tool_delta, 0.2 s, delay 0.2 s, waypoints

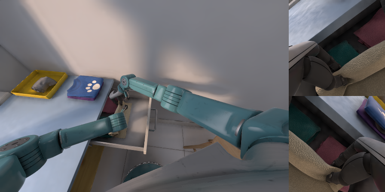R -174 608 369, 7 99 -10, -99 8 11, 6, tips 15 31 126, 22 51 126, 4 52 127. L -191 608 216, 10 98 14, 99 -8 -11, 4, tips 15 -33 125, 21 -52 126, 4 -52 126. Base. Head -20 54. Camera 1247, 0 81 58, 100 0 0

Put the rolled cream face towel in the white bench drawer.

R500500504498500500494t502523493i499491496m500493496 L498500504501500500496t501482494i500511495m501505498 B500500500 E503498
